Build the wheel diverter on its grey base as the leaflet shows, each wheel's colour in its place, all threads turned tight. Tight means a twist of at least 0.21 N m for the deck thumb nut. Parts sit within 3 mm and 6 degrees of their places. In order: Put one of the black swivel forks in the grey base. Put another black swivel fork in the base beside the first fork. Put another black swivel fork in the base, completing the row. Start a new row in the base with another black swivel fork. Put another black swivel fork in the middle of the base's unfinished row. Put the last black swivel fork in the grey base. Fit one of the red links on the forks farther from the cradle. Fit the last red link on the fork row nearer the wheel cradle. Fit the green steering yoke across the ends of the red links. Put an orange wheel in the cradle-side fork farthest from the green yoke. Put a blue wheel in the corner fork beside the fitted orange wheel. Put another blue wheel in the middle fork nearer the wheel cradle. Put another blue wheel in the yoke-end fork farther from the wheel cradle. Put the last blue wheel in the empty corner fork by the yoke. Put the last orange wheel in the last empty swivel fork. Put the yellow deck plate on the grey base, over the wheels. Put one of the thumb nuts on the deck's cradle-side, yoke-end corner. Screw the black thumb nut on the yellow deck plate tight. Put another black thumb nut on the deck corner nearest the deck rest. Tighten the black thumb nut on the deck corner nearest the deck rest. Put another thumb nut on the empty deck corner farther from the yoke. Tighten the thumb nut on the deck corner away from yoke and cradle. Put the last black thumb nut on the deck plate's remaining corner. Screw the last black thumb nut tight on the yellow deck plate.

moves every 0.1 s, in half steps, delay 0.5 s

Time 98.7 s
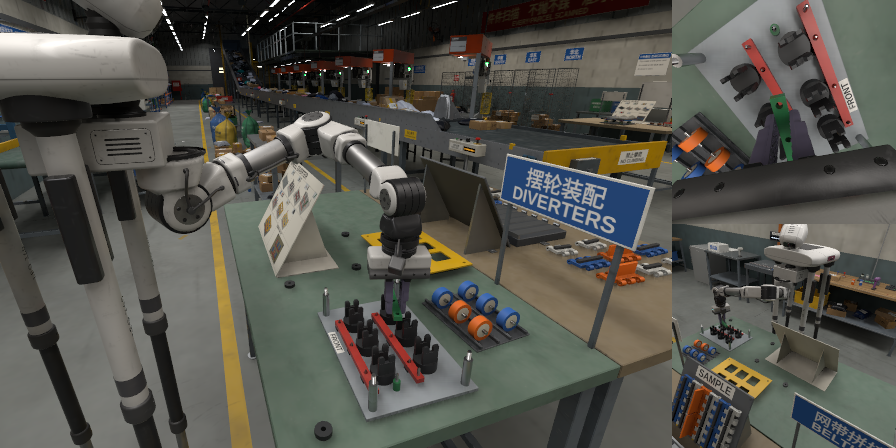C522 R525607400500600500400500498015e485533477

B497484500
B498488499
B499491499
B500495500
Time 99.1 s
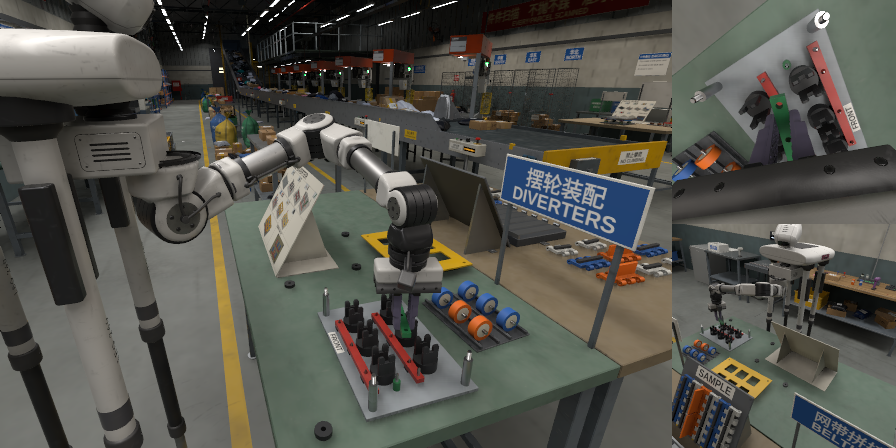C522 R527607388500600500400500498015e487533467

hold
hold
hold
hold
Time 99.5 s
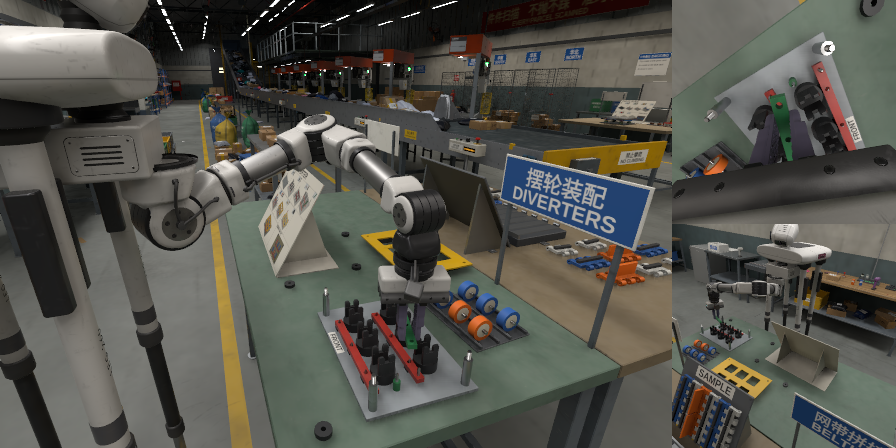C522 R527607382500600500400500498015e487533461

hold
R500500500500478500500
R500500500500454500500
R500500498500432500500e502508502
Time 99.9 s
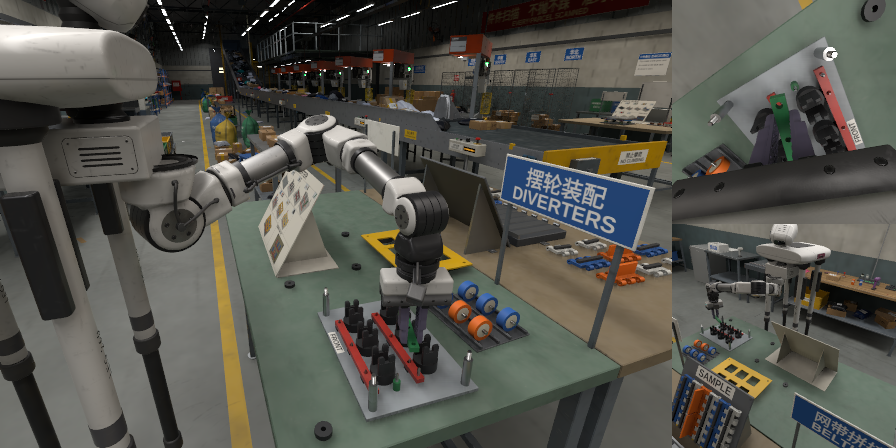C522 R528607382500600500400500498015e487533461

R500500496500422500500e504514502
R502502498500418500500
R502502498500418500500
R500504498500418500500e502496496
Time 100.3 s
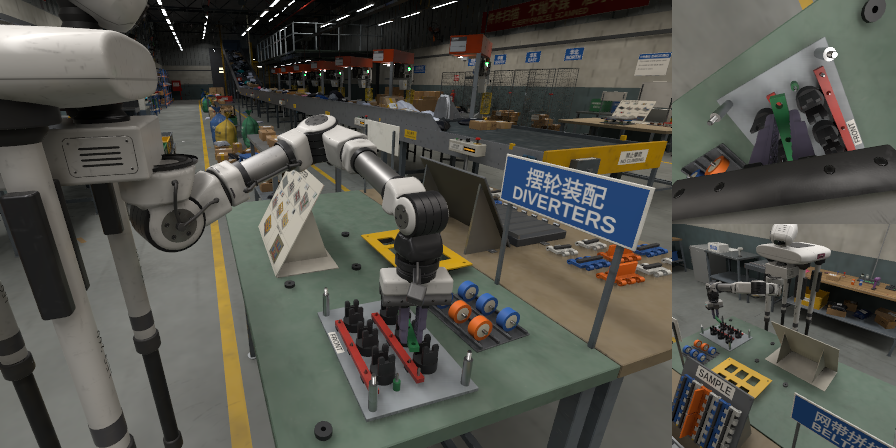C522 R528607382500600499401500488015e487532461

R500506498500418500500e504516504
R500508498500418498500
R502510498500416498500
R500514498500416500500
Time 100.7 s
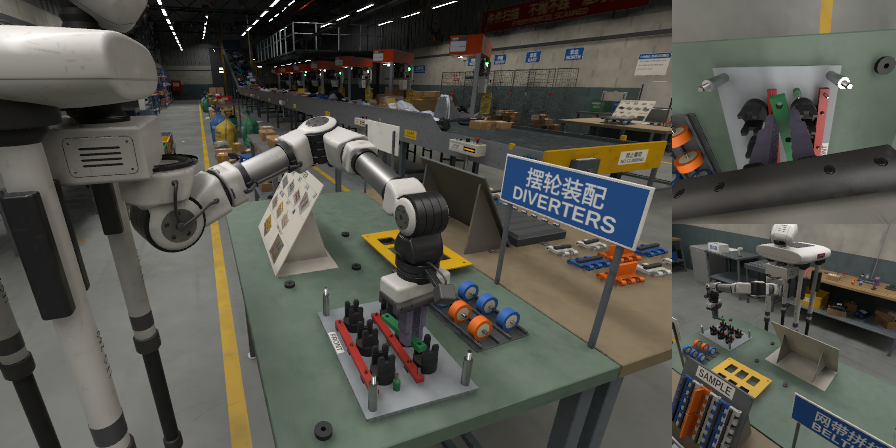C522 R528608381500600499421499439015e488532460

R500520496500418500500
R500532498500428500500
R500540498500442500500
R500538500500466500500
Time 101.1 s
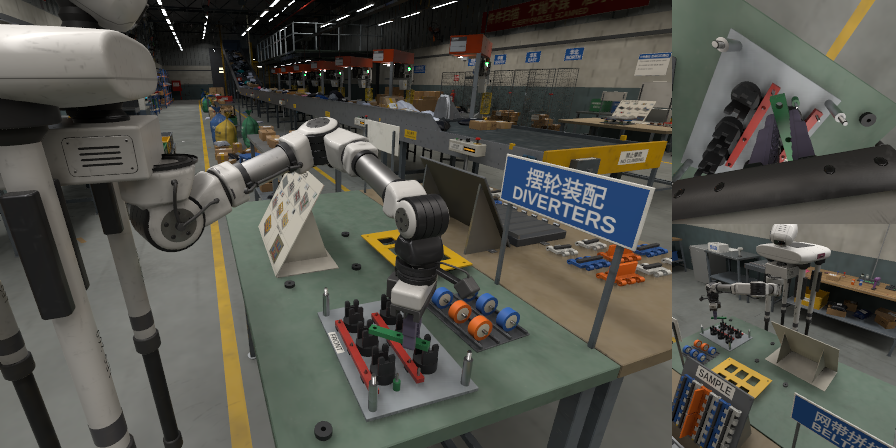C522 R528609381500600499467499406015e488533460

R500530500500486500500
R500516500
hold
hold
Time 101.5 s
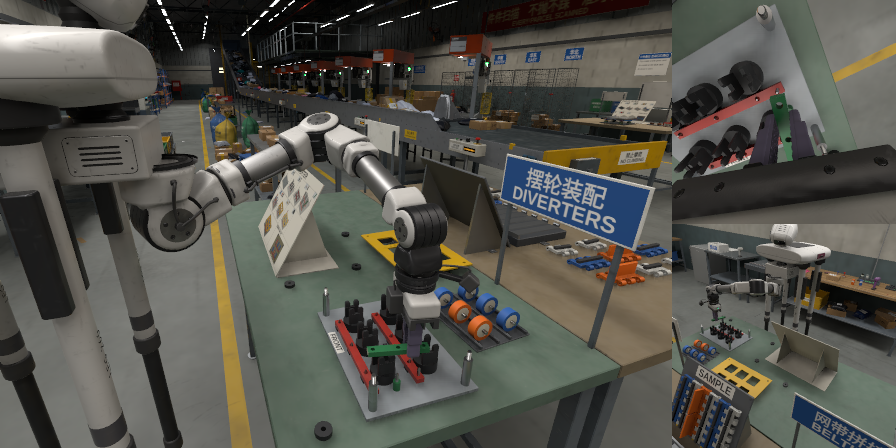C522 R528614380500600499520499402015e489532458

R498510500
R498522500
R498530500
R500528500
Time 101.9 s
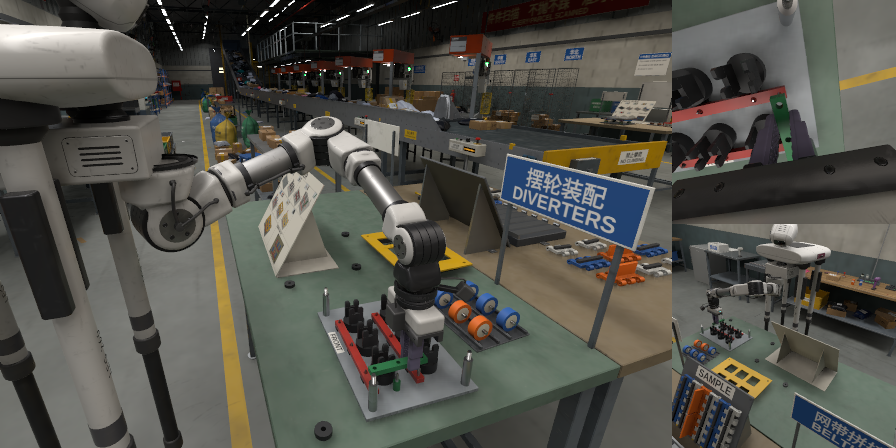C522 R528619380500600499530499405015e490534458

R500526500
R500522500
R500514500
hold
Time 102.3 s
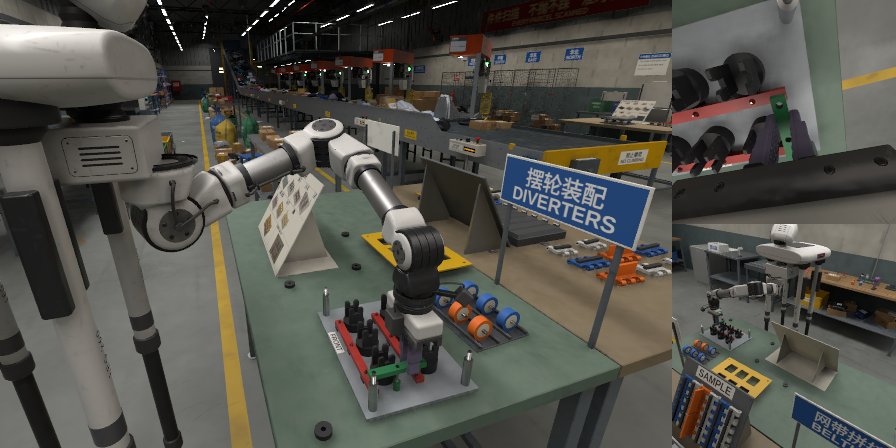C522 R528623380500600499530499405015e491535457

hold
R500502500500500498510
R500502500500500498509
hold
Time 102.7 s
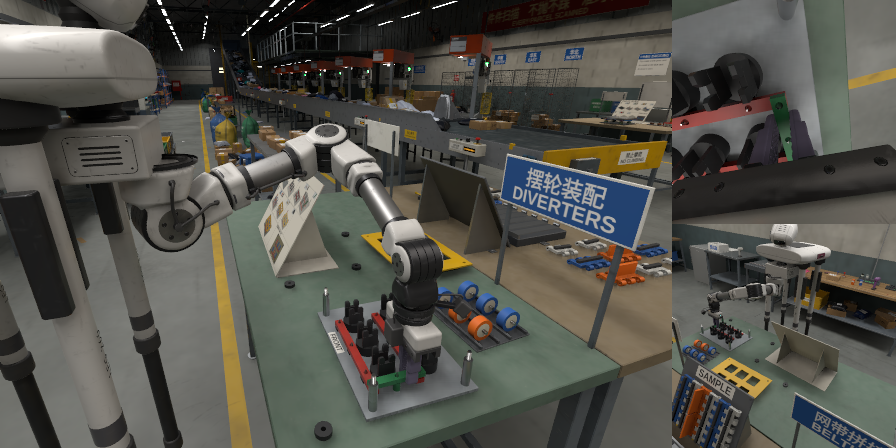C522 R528627380500600499530499405015e492538457

hold
hold
hold
R500494500
R500470500
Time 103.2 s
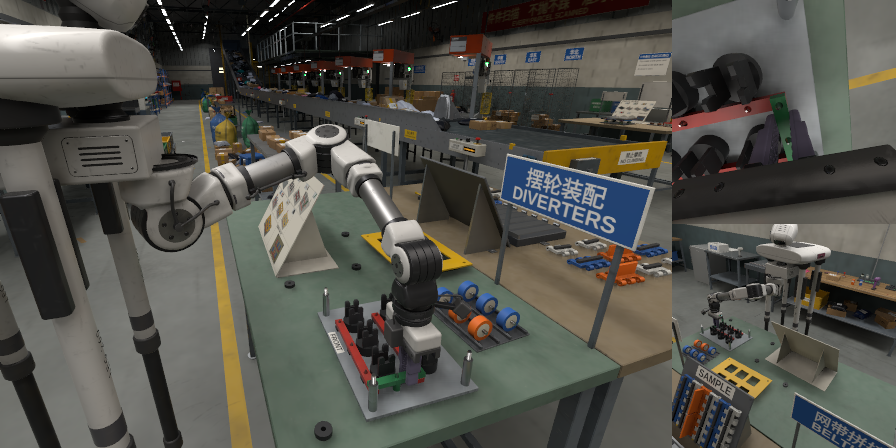C522 R528627380501600499530499405015e492538457

R504440504500502500504
R516412519500516500500
R532404541500534502512e470474527
R555430571502558502500e471498537
